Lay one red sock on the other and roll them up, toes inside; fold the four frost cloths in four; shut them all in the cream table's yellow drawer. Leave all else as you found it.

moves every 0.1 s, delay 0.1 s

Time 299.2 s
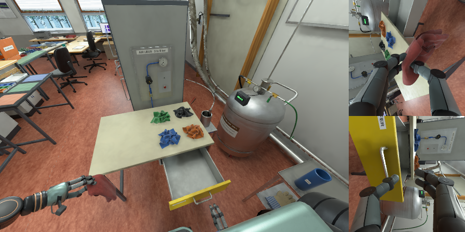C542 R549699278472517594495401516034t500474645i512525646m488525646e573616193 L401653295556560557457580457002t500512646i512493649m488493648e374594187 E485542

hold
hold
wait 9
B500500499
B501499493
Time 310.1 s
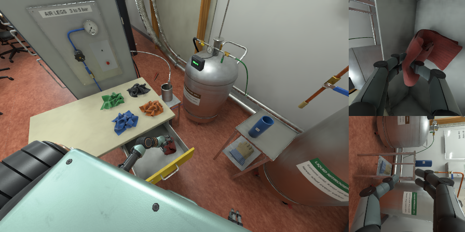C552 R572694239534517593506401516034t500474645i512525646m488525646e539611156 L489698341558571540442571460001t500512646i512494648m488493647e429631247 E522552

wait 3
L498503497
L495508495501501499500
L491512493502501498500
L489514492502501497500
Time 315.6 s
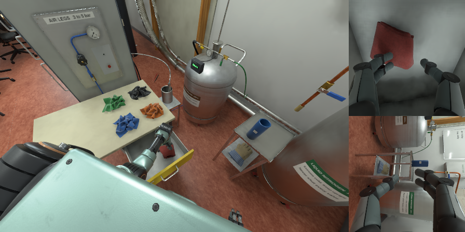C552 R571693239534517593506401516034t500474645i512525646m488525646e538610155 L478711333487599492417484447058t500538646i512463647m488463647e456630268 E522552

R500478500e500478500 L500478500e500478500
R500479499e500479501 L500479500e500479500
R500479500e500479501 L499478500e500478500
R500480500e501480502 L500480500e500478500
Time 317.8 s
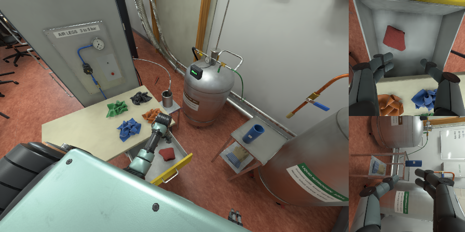C552 R571694239534517593506401516034t500474645i512525646m488525646e539611156 L476684332489599493418487444058t500538646i512463646m488463647e454631262 E522552

L495470497508487493500
L495471498509487493500
L495474498508487493500
L495476498508486493500
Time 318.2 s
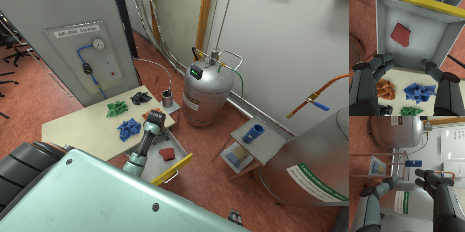C552 R571694239534517593506401516034t500474645i512525646m488525646e539611156 L475672331498600504429502430058t500538646i512463646m488463647e447632257 E522552

L495477498509486492500
L495480497509487492500
L494483497509487493500
L494486498509487493500
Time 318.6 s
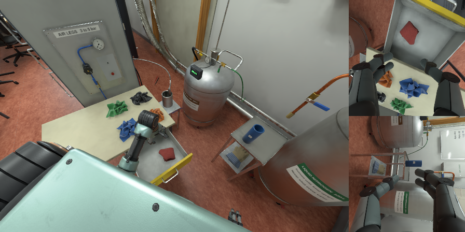C552 R571694239534517593506401516034t500474645i512525646m488525646e539611156 L473663331507598517444518419058t500538646i512463646m488463647e439632252 E522552

L494490498508487493500
L496494498506490494500
L497497499505493496500
hold
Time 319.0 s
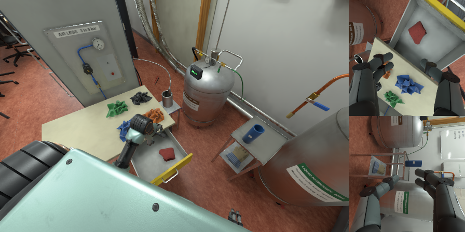C552 R572694239534517593506401516034t500474645i512525646m488525646e539611156 L471659330512595529461532413058t500538646i512463646m488463647e431631247 E522552

L499499500501499499500
L500499500
hold
hold
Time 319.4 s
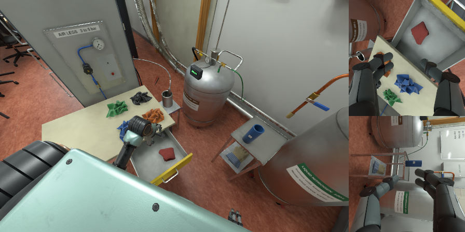C552 R571694239534517593506401516034t500474645i512525646m488525646e539611156 L471658330513594532465535413058t500538646i512463646m488463647e429630245 E522552

R501500501
R502501503499500500500
R503502506
R504503509498500501500
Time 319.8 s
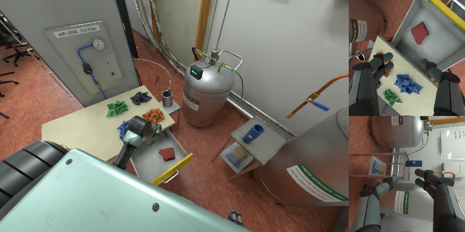C552 R572694240534518592506402517034t500474645i512525646m488525646e539611156 L471658330513594532465535413058t500538646i512463646m488463647e429630245 E522552

R505504513497500502500
R506505516496500502500
R507506519495501501500
R509506521494501502500
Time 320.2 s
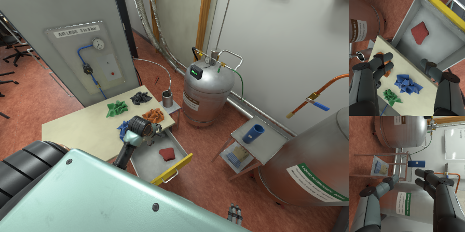C552 R574697245534522591508403521034t500474645i512525646m488525646e540613158 L471658330513594532465535413058t500538646i512463646m488463647e429630245 E522552

R510506523494501502500
R510506525493500503500
R511505527492500503500
R512504529492501503500
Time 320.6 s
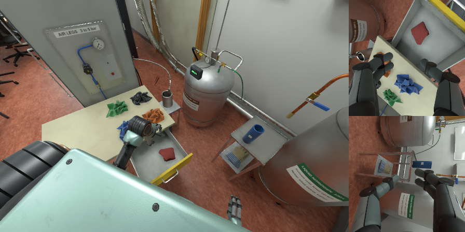C552 R578700255534532589511405530034t500474645i512525646m488525646e541615161 L471658330513594532465535413058t500538646i512463646m488463647e429630245 E522552

R512503530491501503500
R511502529491501504500
R511500529490500504500
R511498529490500504500
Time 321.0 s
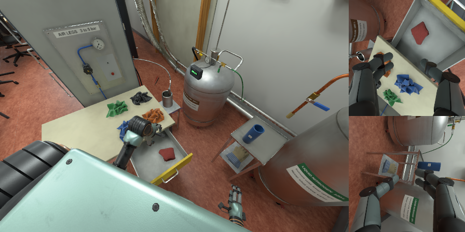C552 R583701267533544584516410541034t500474645i512525646m488525646e542619165 L471658330513594532465535413058t500538646i512463646m488463647e429630245 E522552

R511495528490501504500
R511493527489501504500
R509491525489501505500
R508489523489500505500
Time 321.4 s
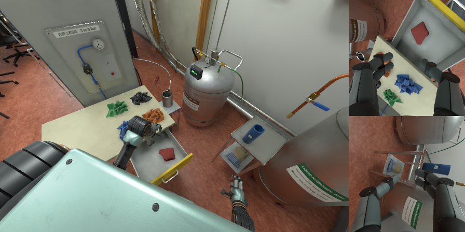C552 R587700278531558576521418554034t500474645i512525646m488525646e544622171 L471658330513594532465535413058t500538646i512463646m488463647e429630245 E522552

R507487520489500505500
R506484518489500504500
R505482516489500504500
R504481512489500505500
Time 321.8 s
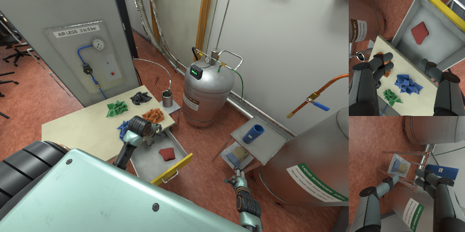C552 R590694286527570566526429565034t500474645i512525646m488525646e547626177 L471658330513594532465535413058t500538646i512463646m488463647e429630245 E522552

R503479510489501505500
R502477507489501504500
R500477504489500504500
R499477502489500504500
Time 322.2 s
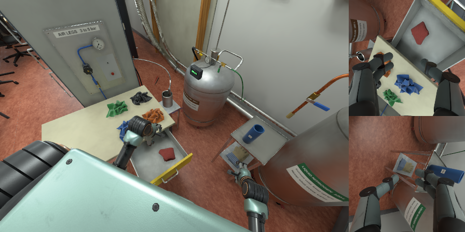C552 R591686290522581554531442575034t500474645i512525646m488525646e549628184 L471658330513594532465534413058t500538646i512463646m488463647e429630245 E522552

R498477500490500504500
R498476498491500504500
R497476496491500504500
R497477495492500504500
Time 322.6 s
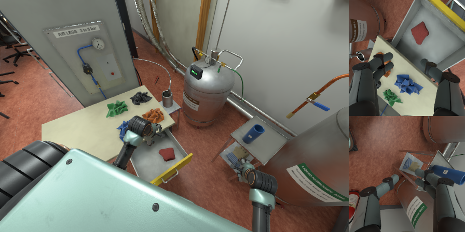C552 R590677290517589542534454582034t500474645i512525646m488525646e551630190 L471658330513594532465534413058t500538646i512463646m488463647e429630245 E522552

R497478494492500503500
R497480493493500503500
R496482493494500503500
R496483493494499502500
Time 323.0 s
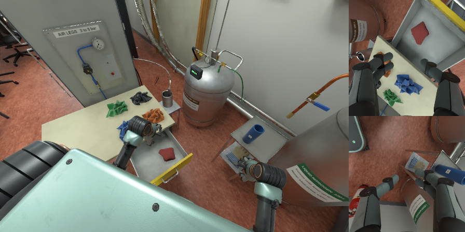C552 R589668287513594533535465587034t500474645i512525646m488525646e553631195 L471658330513594532465534413058t500538646i512463646m488463647e429630245 E522552

R497484494495499502500
R497487494496500502500
R498490494497500502500
R498492495497500501500
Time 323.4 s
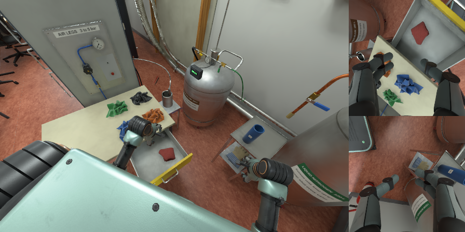C552 R587663285510596526536472589034t500474645i512525646m488525646e555632198 L471658330513594532465534413058t500538646i512463646m488463647e429630245 E522552

R499494497
R499496498
hold
hold
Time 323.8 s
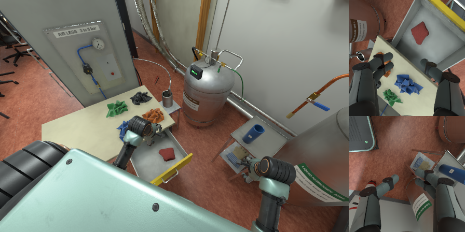C552 R587661284510597524536474590034t500474645i512525646m488525646e555632200 L471658330513594532465534413058t500538646i512463646m488463647e429630245 E522552

hold
hold
hold
R499499498
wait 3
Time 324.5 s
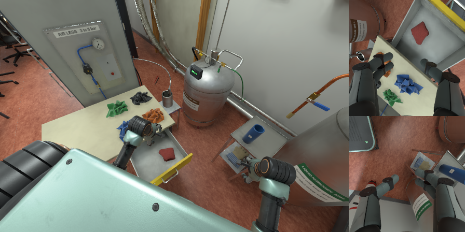C552 R587661283510597524536474590034t500474645i512525646m488525646e555632199 L471658330513594532465534413058t500538646i512463646m488463647e429630245 E522552

B500501501
B501503506
R499499499 B503508516
B505514526
B507520537
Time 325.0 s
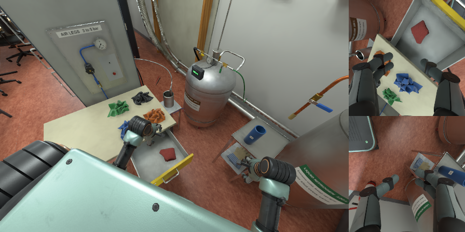C552 R587661284510596524536474590034t500474645i512525646m488525646e554632200 L470658330513594532465535413058t500538646i512463646m488463647e428630245 E522552

B508525546
B509529554
B510533562
B512538570
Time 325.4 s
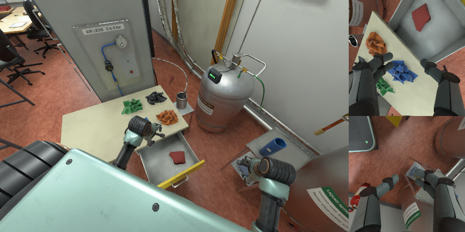C553 R587661283510597524536474590034t500474645i512525646m488525646e554632199 L471658330513594532465534413058t500538646i512463646m488463647e429630244 E522552

B512541576
B513544581
B513545584
R498498499500500500500 B513546586
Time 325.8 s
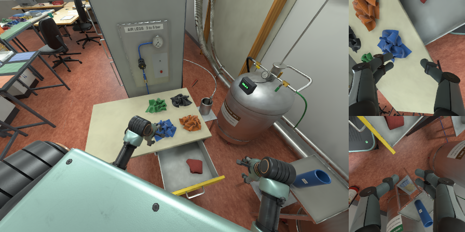C552 R587661283510597524536474590034t500474645i512525646m488525646e554632199 L470658330513594532465534413058t500538646i512463646m488463647e428630244 E522552

B513546586
B513545585
B513544583
B512543580
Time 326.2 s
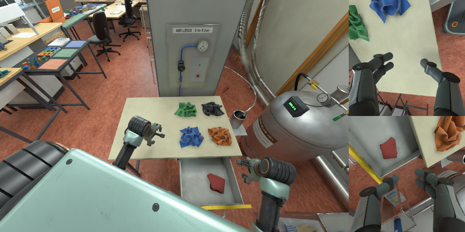C553 R587661283510597524536474590034t500474645i512525646m488525646e555632199 L471658330513594532465534413058t500538646i512463646m488463647e429630244 E522552

B512541576
B511538570
B510534563
B509529554
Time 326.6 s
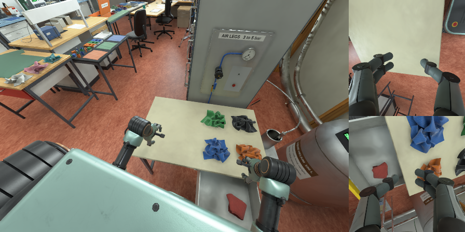C553 R587661283510597524536474590034t500474645i512525646m488525646e555632199 L471658330513594532465534413058t500538646i512463646m488463647e429630244 E522552

B508525547
B507519538
B505514527
B503508516
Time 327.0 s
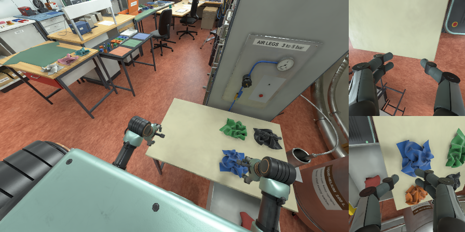C553 R587661283510597524536474590034t500474645i512525646m488525646e555632199 L471658330514594532465534413058t500538646i512463646m488463647e429630244 E522552

R502500498 B501504507
hold
hold
hold
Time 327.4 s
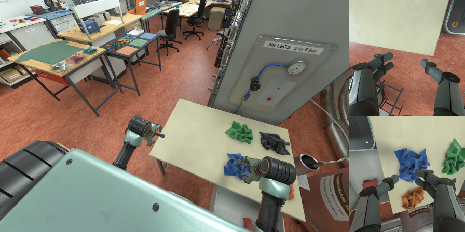C553 R587661283510597524536474590034t500474645i512525646m488525646e555632199 L471658330513594532465534413058t500538646i512463646m488463647e429630244 E522552

hold
hold
E490500
E465500
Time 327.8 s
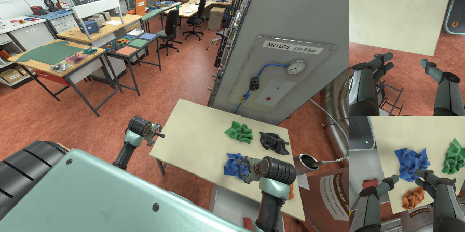C552 R587661283510597524536474590034t500474645i512525646m488525646e555632200 L471658330513594532465534413058t500538646i512463646m488463647e429630245 E522552

R500499498 E432500
E403500
E390500
E397500
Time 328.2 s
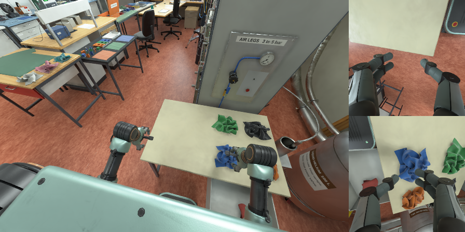C552 R573661301504597526517474595034t500474645i512525646m488525646e559632212 L450658322506594534484534408058t500538646i512463646m488463647e427630230 E510552

E425500
hold
hold
hold
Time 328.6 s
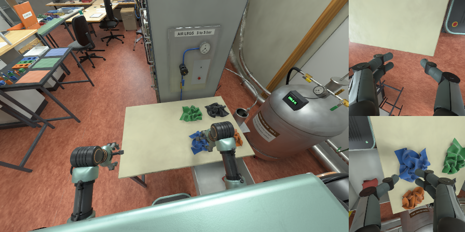C552 R542661322495597525482474595034t500474645i512525646m488525646e560632234 L419658299494594534517534408058t500538646i512463646m488463647e430630204 E489552

hold
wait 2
R500499499500499500500t500499500i500501500m500501500
R501500501500496499500t500498500i500502500
R502501504500491499500
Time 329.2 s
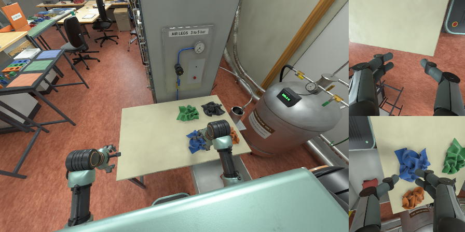C552 R539661323494597525479474594034t500474645i512525647m488526646e560632236 L417658297493594534519534408058t500538646i512463646m488463647e430630203 E488552

R503502507500486498500m500501500
R504503509500483498500
R504503509500482498500
R504503509500481498500
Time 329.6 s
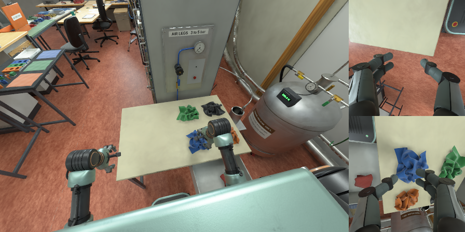C552 R540662326493597524463475589037t500472645i512527647m488527646e564632239 L417658297493594534519534408058t500538646i512463646m488463647e430630203 E488552

R504503509500481497500
R504503509500481497500
R504503509500482497500
R504503510500482498500
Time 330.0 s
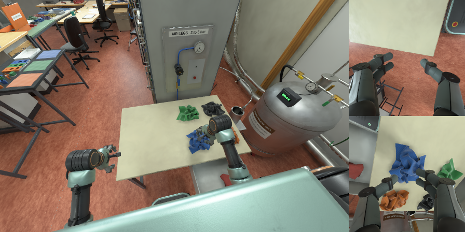C552 R542664330490597521440477576037t500472645i512527647m488527646e569631245 L417658297493594534519534408058t500538646i512463646m488463647e430630203 E488552

R504503510500481498500
R503503509500481498500
R503503509500481497500
R503503509500482497500
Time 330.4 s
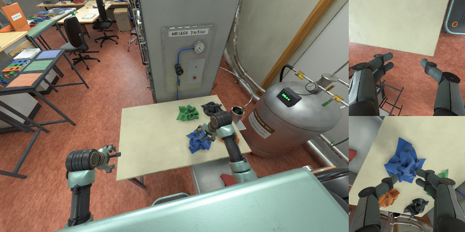C552 R543665334488598518421480558037t500472645i512527647m488527646e572630250 L417658297493594534519534408058t500538646i512463646m488463647e430630203 E488552

R503503509500482497500
R504503509500482498500
R504503509500481498500
R504503509500481497500
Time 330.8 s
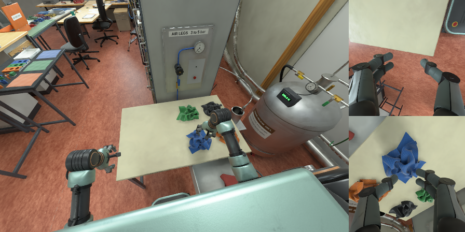C552 R544667338488598514408483535037t500472645i512527647m488527646e572629255 L417658297493594534519534408058t500538646i512463646m488463647e430630203 E488552

R503503509500482497500
R503503509500482497500
R503503509500481498500
R503502509500482498500
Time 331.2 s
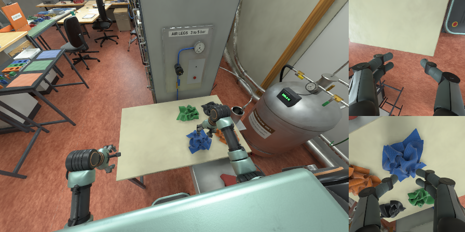C552 R546669342488599511401487510037t500472645i512527647m488527646e572628260 L417658297493594534519534408058t500538646i512463646m488463647e430630202 E488552

R503503509500482497500
R503503509500482497500
R503503509500481497500
R503502510500481497500
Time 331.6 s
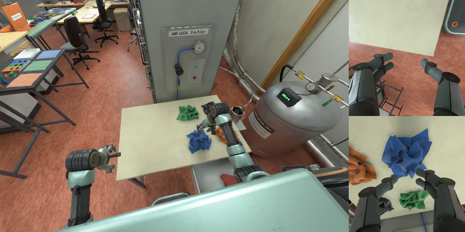C553 R547670346489599507402490484037t500472645i512527647m488527646e570627265 L417658297493594534519534408058t500538646i512463646m488463647e430630202 E488552

R503503509500481497500
R503503509500482498500
R504503509500482498500
R504502509500482497500
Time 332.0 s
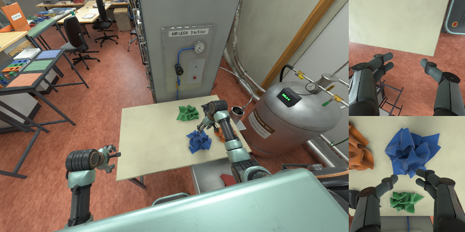C553 R548672350491600504409494458037t500472645i512527647m488527646e569626270 L417658297493594534519534408058t500538646i512463646m488463647e430630202 E488552

R503503509500481497500
R503503509500481497500
R503503509500482497500
R503503509500482498500
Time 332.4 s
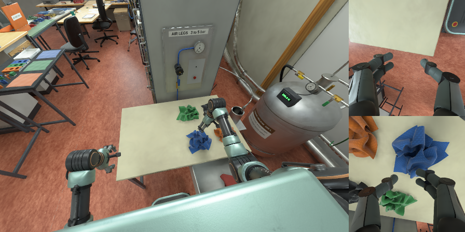C553 R550674354494600502423497436037t500472645i512527647m488527646e567624275 L417658297493594534519534408058t500538646i512463646m488463647e430630202 E488552

R503503509500481498500
R503503509500481497500
R502502509500481497500
R503502509500482497500
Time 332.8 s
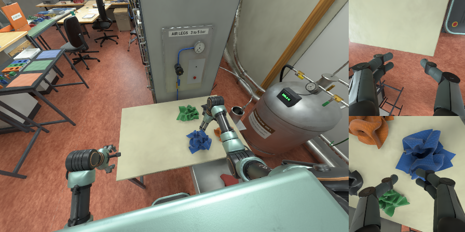C553 R551675358497600500442499418037t500472645i512527647m488527646e565622279 L417658297493594534519534408058t500538646i512463646m488463647e430630202 E488552

R503502507500486498500
R502502504500490499500
R501500502
R500499500501498500500
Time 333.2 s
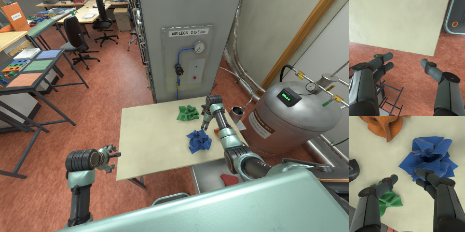C553 R552677361500600499461499408037t500472645i512527647m488527646e563621282 L417658297493594534519534408058t500538646i512463646m488463647e430630202 E488552

hold
hold
R500501499500497500500
R501504499500494500500t500504499i500497499m500497499
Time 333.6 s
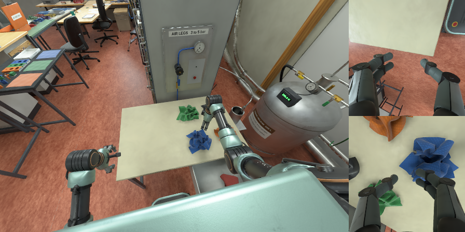C553 R552677362500600500462500407037t500472645i512527647m488527646e563621282 L417658297493594534519534408058t500538646i512463646m488463647e430630202 E488552

R501508499500491500500t500502500i500498500m500498500
R501512498500489500500t500505499i500496499m500496499
R500516497500488500500t500500501i500499501m500499501
R500519497500488500500t500504500i500497500m500498500
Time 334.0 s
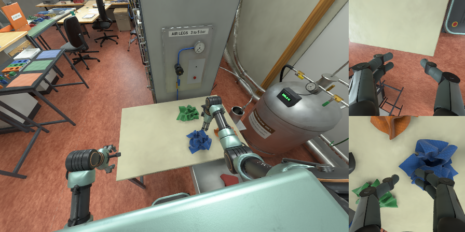C553 R552680361500600500473500404032t500475645i512524646m488525646e563621282 L417658297493594534519534408058t500538646i512463646m488463647e430630202 E488552

R500521498500488500500t500498501i500501501m500501501
R501522498500488500500i500501500
R500525497501491500500
R500527496t500499500
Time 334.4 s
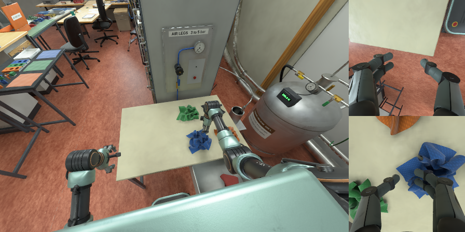C553 R553689361500600500490500400031t500475646i512524647m488524647e562621282 L417658297493594534519534408058t500538646i512463646m488463647e430630202 E488552

R499524496500499500500
R499518497
R500509498
R500503499
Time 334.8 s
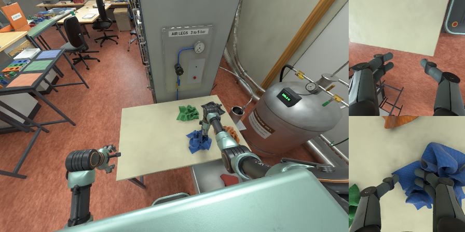C553 R552699360500600500494500400033t500474646i512524647m488524647e560621283 L417658297493594534519535408058t500538646i512463646m488463647e430630202 E488552

hold
hold
Rt500504500i500496500m500495500
Rt500505500i500495500
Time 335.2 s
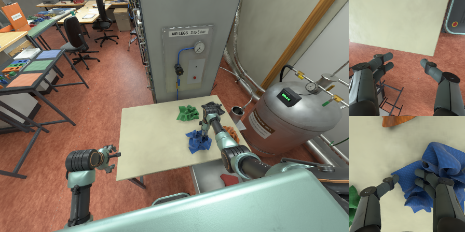C552 R552700360500600500494500400032t500475645i512524647m488524647e560621283 L417658297493594534519535408058t500538646i512463646m488463647e430630202 E488552

Rt500505500m500494500
Rt500505500i500495500m500494500
Rt500505500i500495500m500495500
Rt500505500i500495500m500495500
